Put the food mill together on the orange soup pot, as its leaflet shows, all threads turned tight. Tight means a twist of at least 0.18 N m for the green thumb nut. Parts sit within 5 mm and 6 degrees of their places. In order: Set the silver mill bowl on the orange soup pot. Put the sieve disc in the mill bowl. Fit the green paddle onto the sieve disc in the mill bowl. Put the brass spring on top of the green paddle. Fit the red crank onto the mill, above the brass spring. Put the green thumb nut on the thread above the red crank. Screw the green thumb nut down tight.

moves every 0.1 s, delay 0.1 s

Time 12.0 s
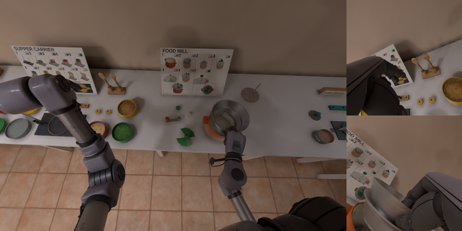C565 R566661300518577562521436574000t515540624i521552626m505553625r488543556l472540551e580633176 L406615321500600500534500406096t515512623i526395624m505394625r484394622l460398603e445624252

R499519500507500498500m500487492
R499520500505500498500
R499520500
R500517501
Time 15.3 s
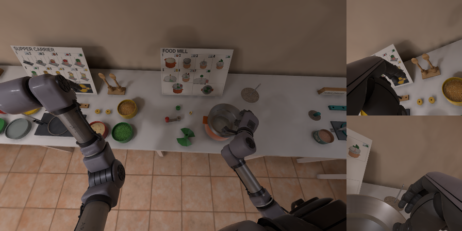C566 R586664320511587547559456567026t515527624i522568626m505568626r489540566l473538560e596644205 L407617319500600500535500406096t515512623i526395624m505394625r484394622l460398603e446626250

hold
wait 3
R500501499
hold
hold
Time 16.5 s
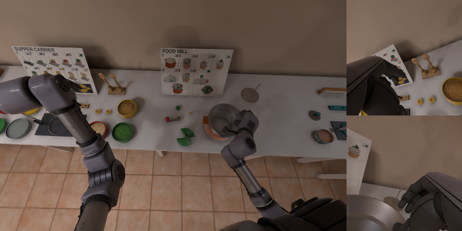C566 R586663320511587547559456567026t515527624i522568626m505568626r489540566l473538560e596643205 L407616319500600500535500406096t515512623i526395624m505394625r484394622l460398603e446625250

R500476501e500479501 L500476500e500477501
R500477500e500479500 L500477500e500478501
R500482500e499479499 L500482500e500480499
R500491500e499487499 L500491500e501489498
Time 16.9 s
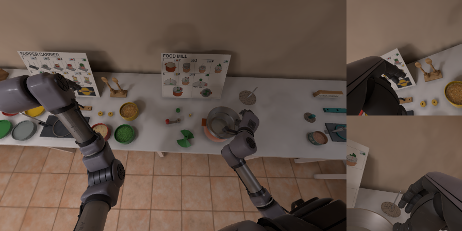C567 R585663317512587547560456567026t515527624i522568626m505568626r489540566l473538560e595645202 L406616317500600500535500406096t515512623i526395624m505394625r484394622l460398603e445627248

L500498500
hold
hold
hold
R507499506500501500500
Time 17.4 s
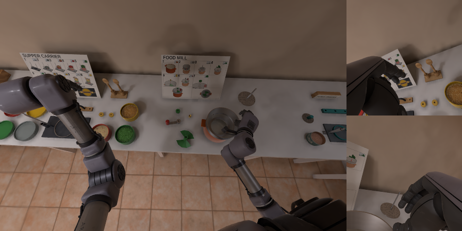C566 R585663318512587547560456567026t515527624i522568626m505568626r489540566l473538560e594642203 L405616318500600500535500406096t515512623i526395624m505394625r484394622l460398603e444624249

R515499513500502501500
R523499521501505503500
R527500525501508506500
R530501529501512508500
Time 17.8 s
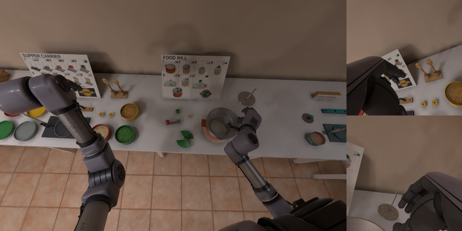C566 R590662323511587547563457565026t515527624i522568626m505568626r489540566l473538560e602640210 L405616318500600500535500406096t515512623i526395624m505394625r484394622l460398603e444624249

R532501531501515509500
R531502531501516509500
R530503530501515509500
R530504530501515510500
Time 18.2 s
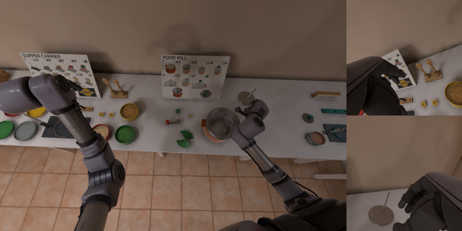C566 R603663336509588547579465550026t515527624i522568626m505568626r489540566l473538560e611637225 L405616318500600500535500406096t515512623i526395624m505394625r484394622l460398603e444624249

R530505531501516510500
R529506531500516509500
R529508531500516509500
R528509532501515510500
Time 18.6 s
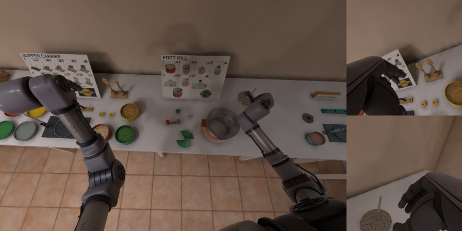C566 R616665349507589546593477530026t515527624i522568626m505568626r489540566l473538560e611635240 L405616318500600500535500406096t515512623i526395624m505394625r484394622l460398603e444624249

R528512532501516510500
R525514531501515509500
R524517531501515509500
R520519528501512507500
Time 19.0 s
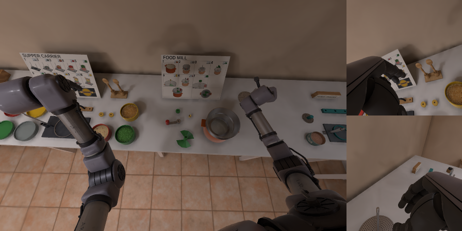C566 R627670362504589546599491508026t515527624i522568626m505568626r489540566l473538560e605633256 L405616318500600500535500406096t515512623i526395624m505394625r484394622l460398603e444624249

R515520525501509505500
R507519518500505503500
R503515511500502501500
R500509505
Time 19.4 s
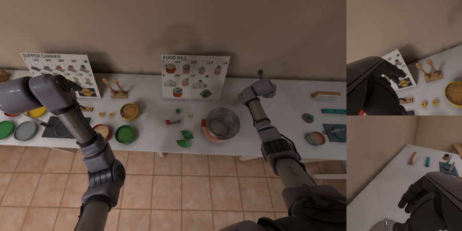C566 R634678373502589546600500494026t515527624i522568626m505568626r489540566l473538560e596631270 L405616318500600500535500406096t515512623i526395624m505394625r484394622l460398603e444624249

hold
hold
hold
R501507504t500502500i500497500m500498500
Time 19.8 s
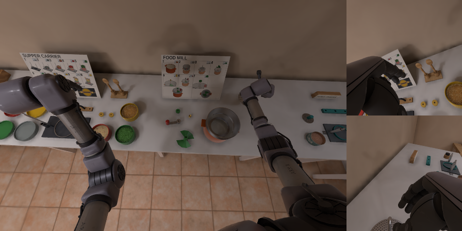C566 R635680374503589546600500494026t515527624i522568626m505568626r489540566l473538560e594630272 L405616318500600500535500406096t515512623i526395624m505394625r484394622l460398603e444624249

R501514508i500498499m500498499
R501519511t501510498i500494499m500495498r500500499l500500499
R501521512t500502500i500498500m500498500r500499500l500499500
R501518510t500505499i500498500m500498500r500500499l500500499
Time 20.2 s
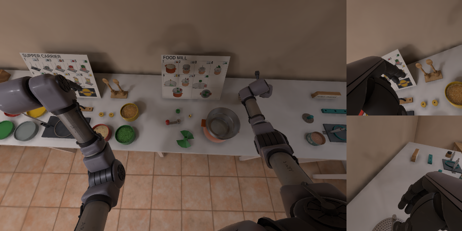C566 R635685377503589546600500494020t515530624i522564625m505565625r489540566l473538559e590629277 L405616318500600500535500406096t515512623i526395624m505394625r484394622l460398603e444624249

R499513507t500497501i500501500m500501501r500500501l500500501
R500507503m500500501
hold
hold
